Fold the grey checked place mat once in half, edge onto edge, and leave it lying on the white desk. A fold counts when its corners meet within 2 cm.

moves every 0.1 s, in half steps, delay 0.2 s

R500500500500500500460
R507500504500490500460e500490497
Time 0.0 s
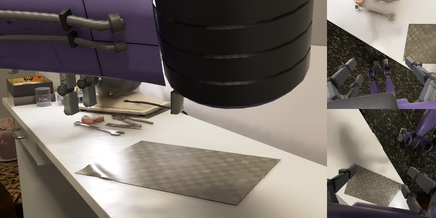C512 R487532399500600500405500531128e511501324 L441527477500600500595500470128e358477488

R519500512500474500460e500470492
R535500521500452500500e498448493 Le500500500
R551502530500430500500e500444500
R558504534501418499460e505472513
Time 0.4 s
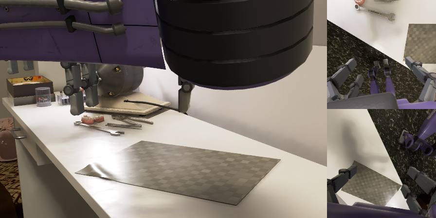C512 R489532401500600500401500517127e511498324 L441527477500600500595500470128e358477488

R557504536501414499460e509492519
R555506534503414500460e508494521
R552508532501414499460
R551510530501414499460
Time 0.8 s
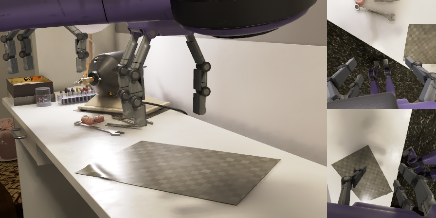C512 R502533408499600500410499456088e512490326 L441527477500600500595500470128e358477488

R549510532501414499460
R548512528501414499472
R544514526501414499500
R542516525501414499500e505488521
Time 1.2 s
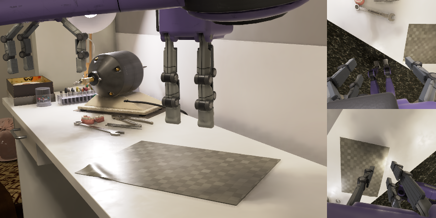C512 R513535415499600499455499411036e514488332 L441527477500600500595500470128e358477488

R539516525501414499500e504482520
R536518523501414499500
R535520521500414500500
R535520521500414500500
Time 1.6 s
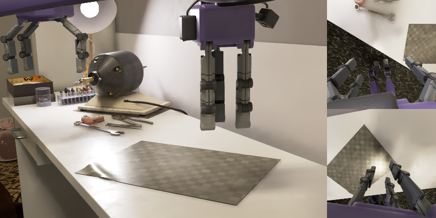C512 R522539421500600500519500402036e515485337 L441527477500600500595500469128e358477488

R532522521503414500500
R526520516503426500500
R517514511501446499500
R509508505501468499500
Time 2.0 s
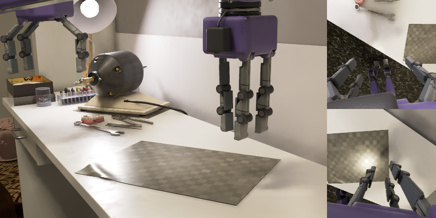C512 R530544425499600500578500437036e516483342 L441527477500600500595500470128e358477488

hold
hold
R500504500
R503522503500500500500
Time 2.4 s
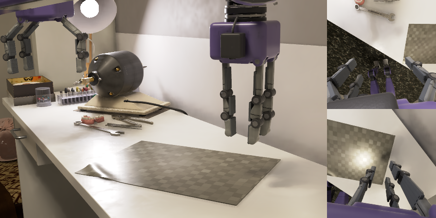C512 R531545426500600500586500449036e516483343 L441527477500600500595500470128e358477488

R504542504
R503556506500498500500
R503558506
R503548503
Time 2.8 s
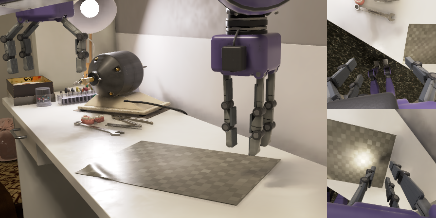C512 R532553427500600500586500449036e517482344 L441527477500600500595500470128e358477488

R501532501
R500516500
hold
hold
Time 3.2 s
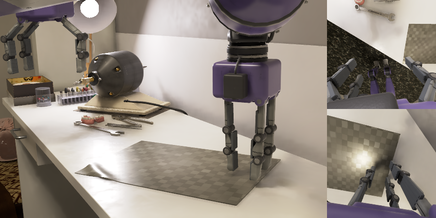C512 R532560427500600500586500450036e517482346 L441527477500600500595500470128e358477488

hold
R500502500
R500506500
R499510499
R499510499
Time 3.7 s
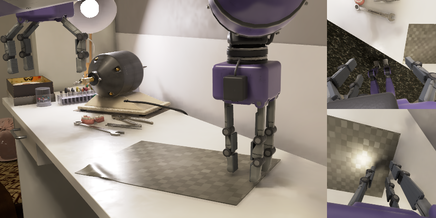C512 R532561427500600500586500450036e517482346 L441527477500600500595500470128e358477488

R500510500
R500512500
R500500500
hold
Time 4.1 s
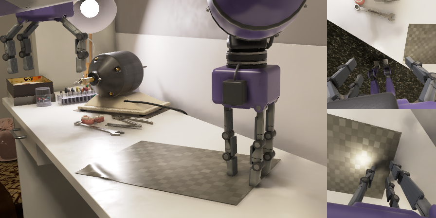C512 R532562427500600500586500450036e517481347 L441527477500600500595500470128e358477488

hold
hold
hold
hold
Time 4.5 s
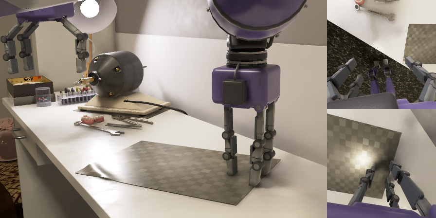C512 R532562427500600500586500450036e517482346 L441527477500600500595500470128e358477488

R500504500
R500506500
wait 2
R501510499500500500490
R501512499500500500490
R500514500500500500490
hold
R501514499499500501490
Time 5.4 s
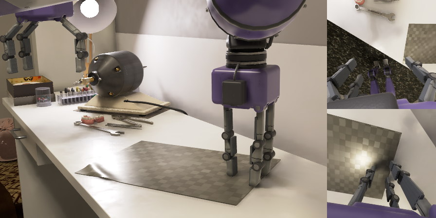C512 R532562427500600500586500450035e517481347 L441527477500600500595500470128e358477488

R503514497499500501490
R503514497500500500490
R501512499500500500491
R501512499500500500492
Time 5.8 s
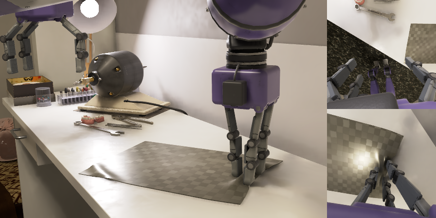C512 R532563427500600500587500450015e517481347 L441527477500600500595500470128e358477488

hold
R501510499500500500495
hold
hold
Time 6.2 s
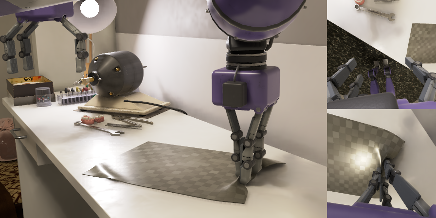C512 R532563428500600500587500450000e517481347 L441527477500600500595500470128e358477488

hold
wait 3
R499482499499500499500
R493454502497500497500
R479432514495500493500
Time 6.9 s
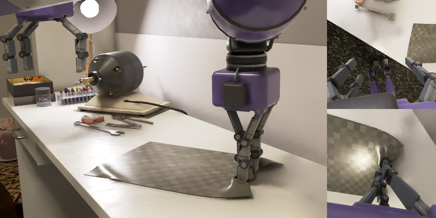C512 R532563427500600500587500450000e517482346 L441527477500600500595500470128e358477488

R464426521494500492500
R447432530494500492500
R436444537494500492500
R428458543494500492500
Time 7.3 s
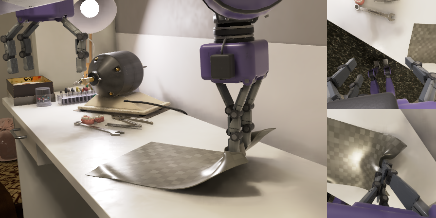C512 R526549431505600497586494450000e517479350 L441527477500600500595500470128e358477488

R423472546494500492500
R420490546495500493500
R420504546495500493500
R423518546495500493500
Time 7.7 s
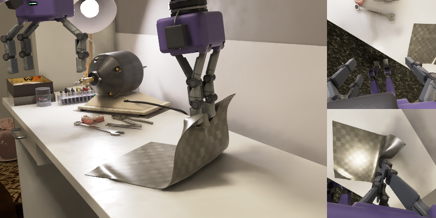C512 R510541440512599493586486450000e515468364 L441527477500600500595500470128e359477488

R425530543495500493500e471460588
R432546538497500494500
R442558534497500494500
R459554524497500494500
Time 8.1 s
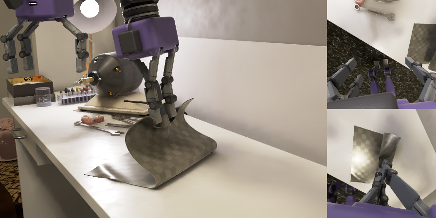C512 R495544449518598489585479451000e510459379 L441527477500600500595500470128e359477488

R477540514498500496500
R492522506
R499506501
hold
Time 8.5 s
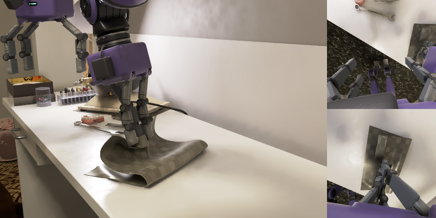C512 R485556454523596486583473452000e503457396 L441527477500600500595500470128e358477488

hold
R500500500
hold
hold
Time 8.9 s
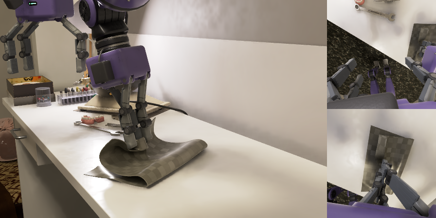C512 R485556454522597487583474451000e503457395 L441527477500600500595500470128e358477488

hold
R500500500500500500540
R500500500500500500540
R500500500500500500540
R500500500500500500540
R500500500500500500540
R500500500500500500540
R500500500500500500530
hold
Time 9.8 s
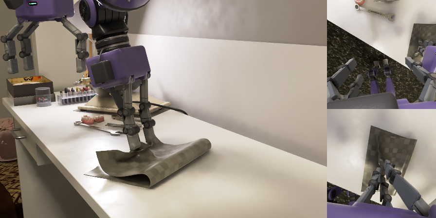C512 R485556454522597487584474451024e504457395 L441527477500600500595500470128e358477488

hold
R500504503503502506500
R497508506506504511500
R488512510509502514500
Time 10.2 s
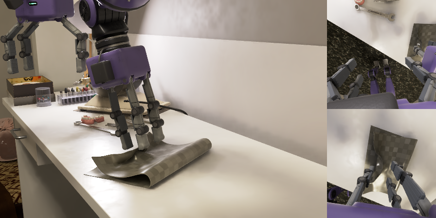C512 R485556454522597487584474451044e504457395 L441527477500600500595500470128e358477488

R477514517511500515500
R474512517509500517500
R477506514508500515500
R481504512509500514500
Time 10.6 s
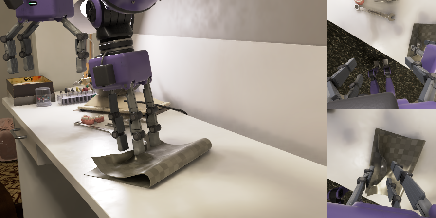C512 R483559457512599492585485449045e505458393 L441527477500600500595500470128e358477488

R479504511509500514500
R479508511506500511500
R482512511
R485512511
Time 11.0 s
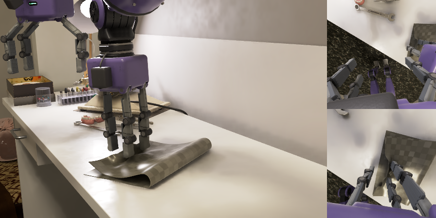C512 R478560459502600499586498448045e507460391 L441527477500600500595500470128e358477488

R488510508
R492506503
R496502502
R499486501500500500500
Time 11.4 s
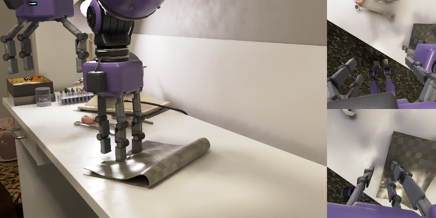C512 R474562462500600500586500448045e505460395 L441527477500600500595500470128e359477488

R500464500
R500432500
R500408500
R500396500
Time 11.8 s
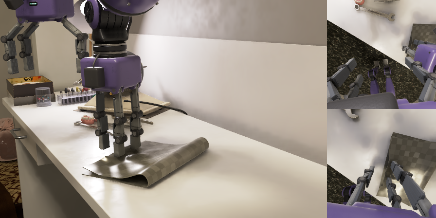C512 R474557462500600500585500448045e506458391 L441527477500600500595500470128e358477488

R500398500
R500416500
R501440499
R500466500
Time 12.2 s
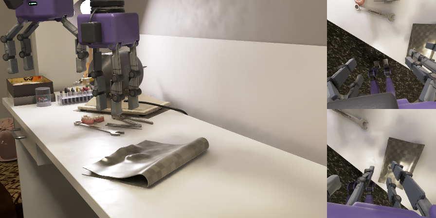C512 R474537462500600500586501448044e506455386 L441527477500600500595500470128e358477488

R501488501e501504501
hold
hold
hold
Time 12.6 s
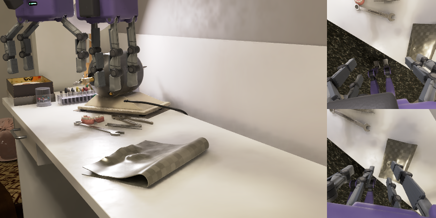C512 R474528462500600500586500448045e506454385 L441527477500600500595500470128e358477488

hold
hold
hold
hold
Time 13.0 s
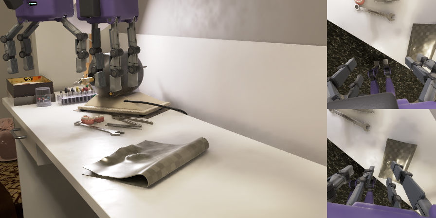C512 R474529462500600500586500448045e506454385 L441527477500600500595500470128e358477488

hold
hold
hold
hold
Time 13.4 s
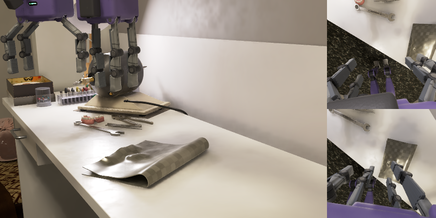C512 R474529462500600500586500448045e506454385 L441527477500600500595500470128e358477488

done
